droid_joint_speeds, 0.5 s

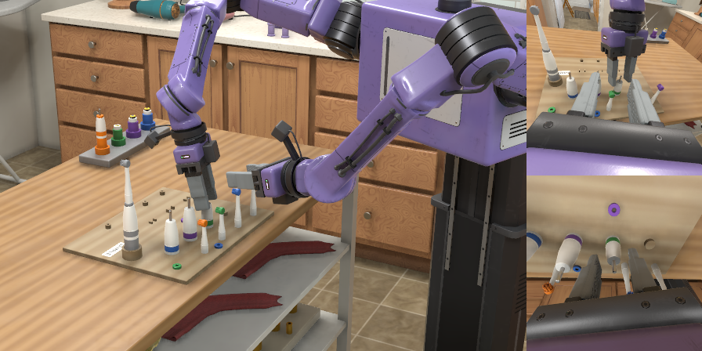R joints 124 57 35 111 -48 -71 -73, 431 -268 68, -13 16 -98, -78 -63 0, 40. L joints 116 10 38 110 114 -41 12, 438 -133 162, 14 -96 -25, -99 -15 -1, 42. Torso joints 785. Base. Camera 1300 1019 742, -57 -73 -37, -79 62 0

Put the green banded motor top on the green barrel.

[-0.08, -0.04, -0.01, -0.04, -0.05, 0.09, -0.04, 0.57, 0.00, 0.00, 0.00, 0.00, 0.00, 0.00, 0.00, 0.56, 0.000, 0.000, 0.000, 0.000]
